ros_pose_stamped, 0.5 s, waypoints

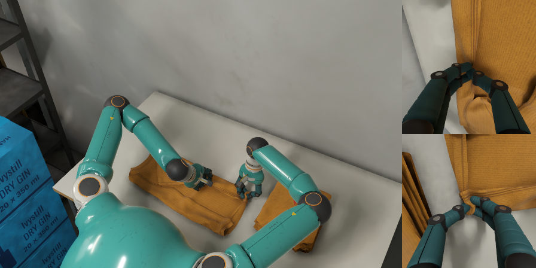R 513 -56 28, -9 9 -99, -1 100 9, 0, tips 0 -5 145, 12 10 147, -12 12 145. L 480 104 32, 60 0 -80, -80 0 -60, 0, tips 0 4 145, 12 -4 147, -12 -2 147. Camera -362 -589 1327, 55 46 -70, 60 -80 -5
right_pose: {position: {x: 0.5132, y: -0.0559, z: 0.0279}, orientation: {x: 0.007, y: -0.998, z: -0.043, w: 0.044}}
right_gripper: {position: 0.0000}
right_thumb: {thumb_x: 0.0000, thumb_y: -0.0055, thumb_z: 0.1447}
right_index: {index_x: 0.0115, index_y: 0.0096, index_z: 0.1472}
right_middle: {middle_x: -0.0115, middle_y: 0.0124, middle_z: 0.1453}
left_pose: {position: {x: 0.4800, y: 0.1036, z: 0.0323}, orientation: {x: -0.672, y: 0.670, z: -0.224, w: 0.223}}
left_gripper: {position: 0.0000}
left_thumb: {thumb_x: 0.0000, thumb_y: 0.0037, thumb_z: 0.1452}
left_index: {index_x: 0.0115, index_y: -0.0035, index_z: 0.1466}
left_middle: {middle_x: -0.0115, middle_y: -0.0021, middle_z: 0.1472}

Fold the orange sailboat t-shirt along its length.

right_pose: {position: {x: 0.5132, y: -0.0560, z: 0.0278}, orientation: {x: 0.007, y: -0.998, z: -0.042, w: 0.044}}
right_thumb: {thumb_x: 0.0000, thumb_y: 0.0219, thumb_z: 0.1269}
right_index: {index_x: 0.0115, index_y: -0.0160, index_z: 0.1336}
right_middle: {middle_x: -0.0115, middle_y: -0.0080, middle_z: 0.1356}
left_pose: {position: {x: 0.4768, y: 0.1036, z: 0.0318}, orientation: {x: -0.674, y: 0.673, z: -0.215, w: 0.215}}
left_thumb: {thumb_x: 0.0000, thumb_y: -0.0252, thumb_z: 0.1259}
left_index: {index_x: 0.0115, index_y: 0.0201, index_z: 0.1329}
left_middle: {middle_x: -0.0115, middle_y: 0.0231, middle_z: 0.1319}
